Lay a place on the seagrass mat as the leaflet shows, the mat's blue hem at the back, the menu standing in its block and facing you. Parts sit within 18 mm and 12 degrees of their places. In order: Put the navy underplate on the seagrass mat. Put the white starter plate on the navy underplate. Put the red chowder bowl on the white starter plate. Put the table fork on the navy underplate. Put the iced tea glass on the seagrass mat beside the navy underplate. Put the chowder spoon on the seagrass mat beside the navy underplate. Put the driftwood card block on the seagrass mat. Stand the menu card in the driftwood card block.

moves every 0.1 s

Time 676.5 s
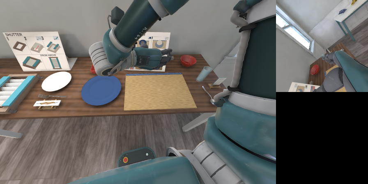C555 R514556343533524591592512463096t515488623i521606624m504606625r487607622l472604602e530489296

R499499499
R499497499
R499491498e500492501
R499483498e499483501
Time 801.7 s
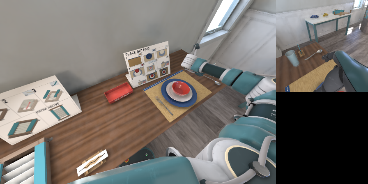C555 R605622386521576561595500468096t515488623i524606624m506607626r490540566l478539560e605566292

B494471513
B493464516
B492459519
B491455521
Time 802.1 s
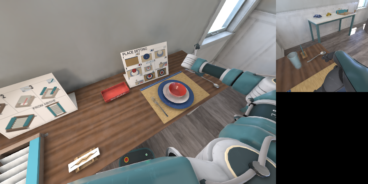C555 R605622386521577561595500468096t515488623i524606624m506607626r490540566l478539560e603566292

B491453522
B491451522
B491452522
B491454521
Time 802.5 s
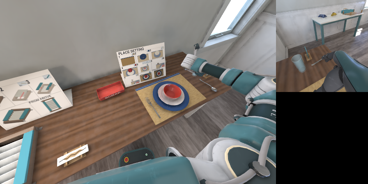C555 R604622386520577561595500468096t515488623i524606624m506607626r490540566l478539560e603566292

B492458520
B493463518
B494469515
B495476511
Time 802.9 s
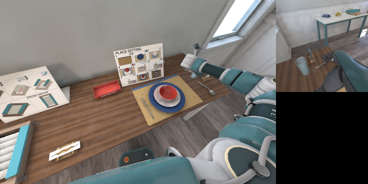C555 R604622386520577561595500468096t515488623i524606624m506607626r490540566l478539560e603566292

B497484507
B498492504
B498495503
B496491505
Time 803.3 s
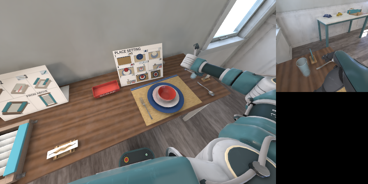C555 R604622386521577561595500468096t515488623i524606624m506607626r490540566l478539560e604566293

B493482509
B490473513
B487465516
B484460519
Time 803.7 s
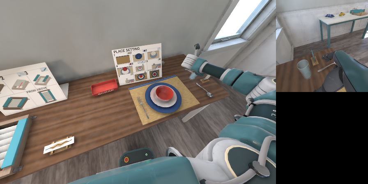C555 R605622386521577561595500468096t515488623i524606624m506607626r490540566l478539560e604566292

B483455522
B482453523
B482452524
B482453524
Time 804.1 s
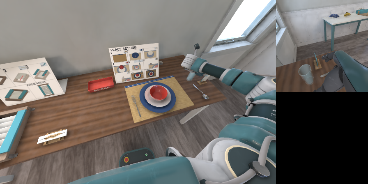C555 R604622386520577561595500468096t515488623i524606624m506607626r490540566l478539560e603566292

B483454523
B484458521
B486463518
B488470515
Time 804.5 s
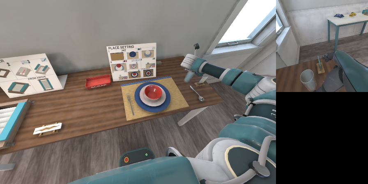C555 R604622386520577561595500468096t515488623i524606624m506607626r490540566l478539560e603566293

B491478511
B494486507
hold
hold
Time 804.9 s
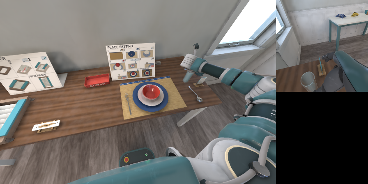C555 R603622386520577561595500468096t515488623i524606624m506607626r490540566l478539560e604566293

hold
hold
hold
hold
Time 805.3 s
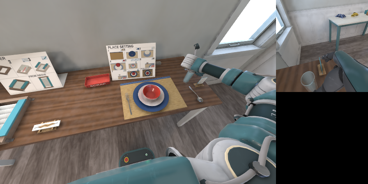C555 R604622386521577561595500468096t515488623i524606624m506607626r490540566l478539560e605566293

hold
hold
hold
R499509499t500510501i500495501m500494499
R499519501i500489501m500489500
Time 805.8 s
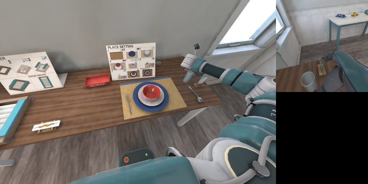C555 R604623386521576561595500468096t515490623i523604625m506605625r490540566l478539560e605567293

R500527505i500494501m500489500
R502526509t500504500i500496500m500494500
R502520509t500505501m500499500l501500499
R502513506t500509501i500495500m500498500r500501498l501500498
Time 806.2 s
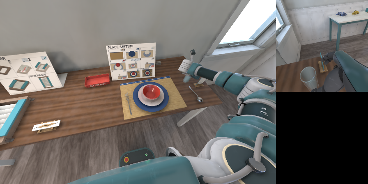C555 R605634389521577561595500468081t515499624i523596626m506595625r490540566l478539560e602571296

R500506502t500500501i500498500m500499500r500501500l501500500
Rt500497500r500500501
Rl500500501
hold
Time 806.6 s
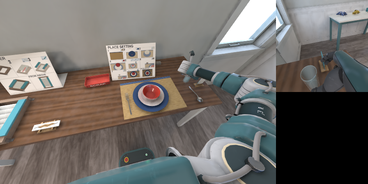C555 R605635390521576561595500468079t515499625i523594626m506594625r490540566l479539560e601571297

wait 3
R499498499
hold
hold
R499499499
hold
hold
R501506505500499500500
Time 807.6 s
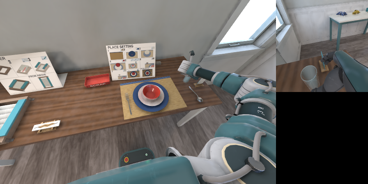C555 R605635390521577561595500468080t515499625i523594626m506594625r490540566l479539560e601571297

R503513510
R504518513
R504518513
R504517513
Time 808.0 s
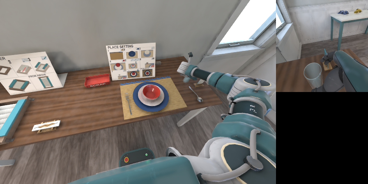C555 R607642395520577561595500469080t515499625i523594626m506594625r490540566l479539560e597575301

R504516513
R504514511
R503512508
R501506504
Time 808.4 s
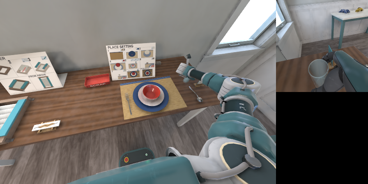C555 R609648400520577561595500469080t515499625i523594626m506594625r490540566l479539560e592578305

hold
R499499499
Rt500501500i500498500m500497500
Rt500507500i500493500m500492500
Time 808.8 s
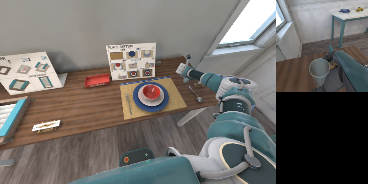C555 R609649401520577561595500469078t515500625i523593626m506592625r490540566l479539560e591579305

Rt500510500i500489500m500488500
Rt500510500i500489500m500488500
Rt500509500i500489500m500488500
Rt500509500i500489500m500495500
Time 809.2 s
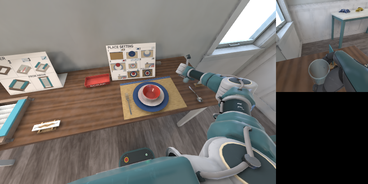C555 R609649401520577561595500469052t515511625i523579626m506579625r490540566l479539560e591579305

Rt500509500i500493500m500503500
Rt500500499i500499500m500498500
Rt501506499i500496499m500494499r500500498l500500498
Rt501512498i499492498m500490498r500500497
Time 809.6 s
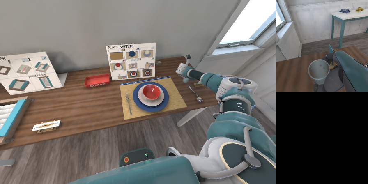C555 R609649401520577561595500469051t515512624i524577626m506578625r490540565l479539559e591579305

Rt501517498i499491498l501500497
Rt501519498i499490499m500491498r500500497
Rr500500497l501500497
Rr500500497
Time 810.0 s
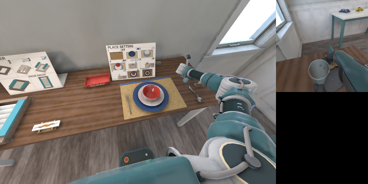C555 R609649401520577561595500469049t515513624i524576626m506577625r491540561l479539556e591579305

Ri499490498m500491498r500500497l500500498
Rr500500497l500500498
R499492498
R499480498r499501498l500501498
R491471498500499500500
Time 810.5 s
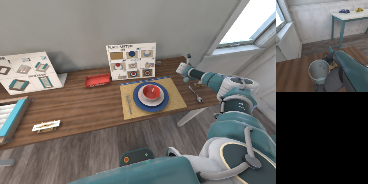C555 R609646400520577561595500469049t514512624i524576625m506577625r491540558l479540553e592578304

R476470498500496500500
R459477497500493500500t503518497r500501499l500501499
R448484497500492500500
R443490497500491500500
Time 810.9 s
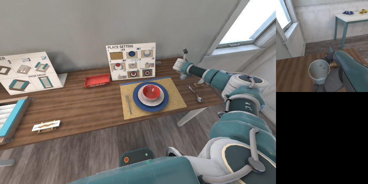C555 R595637400515577562597500476049t515512624i524576625m506577625r490541557l478541552e594574304

R442491498501491500500r500501499l500501499
R442495497501491500500
R443499497500491500500e485501513
R451508497500492500500
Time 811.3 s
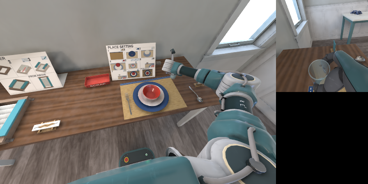C555 R572635399507577564599500489049t515512624i524576625m506577625r490542556l478542551e589575308

R465517498500495500500
R480522498500497500500
R492518498
R498510498
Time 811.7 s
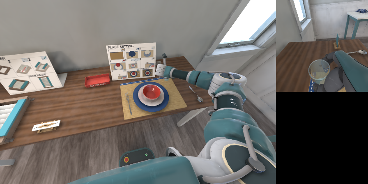C555 R562643399504577564600500494049t515512624i524576625m506577625r490542556l478542551e585578311

hold
hold
hold
R500500499499500501500
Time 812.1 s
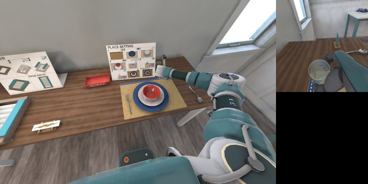C555 R562644399504577564600500494049t515512624i524576625m506577625r490542556l478542551e584579311

R502501499497500501500
R503502499497500501500
R501502499498500501500
R500502499
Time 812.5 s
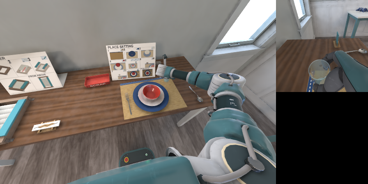C555 R563645399502579561600502494049t515512624i524576625m506577625r490542556l478542551e584579311

R499503499t501519498r499501500
R499503498
R499503498
R499502499
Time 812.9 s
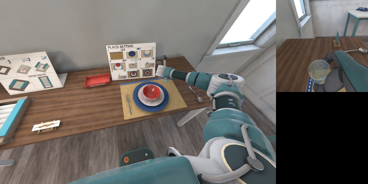C555 R563647399502579561600502494049t515512624i524576625m506577625r489543556l478542551e584579311

R499502499
R499502499
R499502498
R499502498
